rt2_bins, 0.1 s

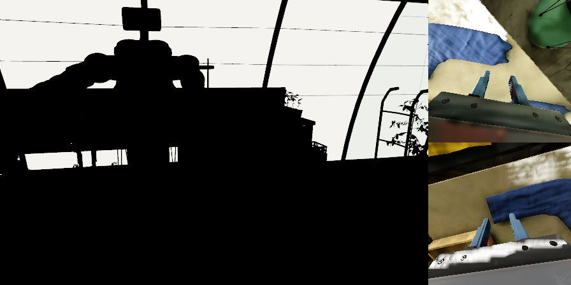R 835 -444 873, 0 0 -100, -100 0 0, 42. L 577 -256 895, 1 -2 -100, -51 86 -2, 42. Base. Camera 1862 -8 1282, -95 22 -23, 22 98 1

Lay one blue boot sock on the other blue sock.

0 128 127 124 128 128 128 158 125 124 123 128 128 128 157 128 128 128
